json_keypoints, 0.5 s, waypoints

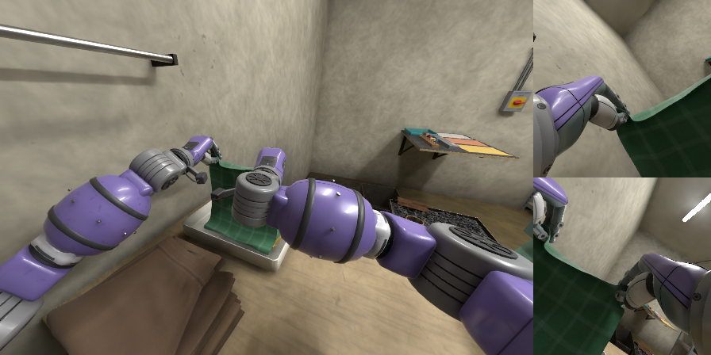R 659 55 239, 75 -7 -66, 66 -6 75, 0, tips 18 46 121, 22 56 126, 4 48 123, -12 47 121. L 719 237 250, 75 -8 -66, -65 6 -75, 0, tips 17 -48 121, 22 -55 127, 4 -50 125, -12 -47 121. Base. Head 7 26. Camera 203 11 444, 89 11 -43, 12 -99 0
{"right": {"points": [569.5, 63.0, 318.5, 652.8, 55.4, 231.8, 665.9, 54.1, 246.9], "thumb": [18.4, 45.9, 121.3], "index": [21.8, 55.8, 126.3], "middle": [4.4, 47.8, 122.6], "ring": [-12.2, 47.1, 121.2]}, "left": {"points": [628.6, 246.2, 329.1, 712.0, 237.8, 242.7, 725.1, 236.5, 257.7], "thumb": [16.6, -48.0, 121.3], "index": [22.2, -55.4, 126.6], "middle": [4.4, -50.2, 124.8], "ring": [-12.5, -47.0, 121.2]}, "base": [0.0, 0.0, 0.000], "head": [0.121, 0.449]}

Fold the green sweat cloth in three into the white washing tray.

{"right": {"points": [597.4, 53.8, 292.9, 678.0, 46.0, 203.8, 691.6, 44.5, 218.5], "thumb": [19.0, 66.9, 110.2], "index": [19.7, 36.4, 117.5], "middle": [4.5, 45.1, 121.1], "ring": [-12.2, 47.0, 121.2]}, "left": {"points": [657.1, 238.4, 303.1, 737.2, 229.7, 213.6, 750.8, 228.3, 228.2], "thumb": [18.9, -68.4, 110.3], "index": [19.4, -33.8, 117.1], "middle": [4.9, -42.6, 120.4], "ring": [-12.5, -47.6, 121.2]}, "base": [-0.7, -0.2, 0.000]}
